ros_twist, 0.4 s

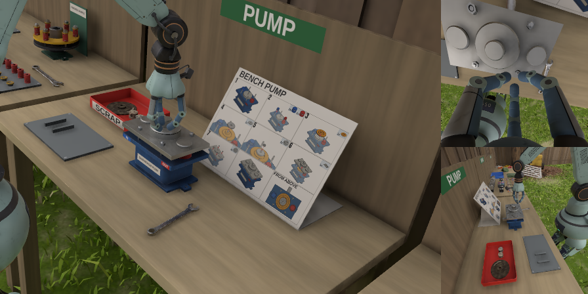R 407 -125 182, 4 3 -100, -30 -95 -4, 15, tips 0 -15 146, 14 8 147, -14 8 146. Base. Camera -324 -1022 758, 64 60 -48, 73 -68 12

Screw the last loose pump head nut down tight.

twist: {linear: {x: 0.043, y: 0.042, z: 0.030}, angular: {x: -0.09, y: 0.00, z: 1.94}}
gripper: {position: 0.015}
thumb: {thumb_x: 0.000, thumb_y: 0.000, thumb_z: 0.000}
index: {index_x: 0.000, index_y: 0.000, index_z: 0.000}
middle: {middle_x: 0.000, middle_y: 0.000, middle_z: 0.000}
cmd_vel: {linear: {x: 0.000, y: 0.000}, angular: {z: 0.000}}
